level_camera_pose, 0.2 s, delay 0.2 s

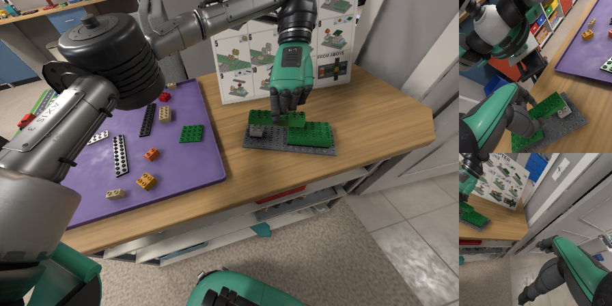R 369 70 32, 0 100 0, 36 0 93, 96, tips 15 -12 123, 21 106 124, 4 106 125, -13 107 122, -28 104 102. L 75 268 308, -2 100 -1, 22 1 97, 13, tips 15 -29 124, 15 -68 125, 6 -45 63, -10 -43 56, -22 -42 51. Base. Camera 348, -10 79 60, 99 13 0
R592518258500600500536500593096t500500500i500500500m500500500r500500500l500500500 L519567327498600499522501597013t500500500i500500500m500500500r500500500l500500500 B500500500

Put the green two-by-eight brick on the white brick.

L519570327498600500523500597000t504465485i507535485m500501501l500500501
